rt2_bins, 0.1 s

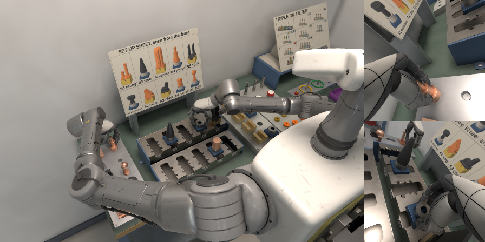R 610 -82 101, -2 1 -100, 76 65 0, 35, tips 14 25 134, 27 77 136, 6 76 135, -11 46 60. L 751 303 47, 0 0 -100, -50 87 0, 21, tips 15 -31 134, 26 -68 136, 7 -69 136, -11 -44 72. Base. Camera -81 415 975, 61 -35 -71, -50 -86 0

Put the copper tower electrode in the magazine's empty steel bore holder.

0 128 128 131 128 128 128 151 128 125 128 128 131 128 128 131 128 128 128 130 128 128 128 128 128 128 240 128 124 127 128 129 127 128 129 127 128 128 127 128 128 128
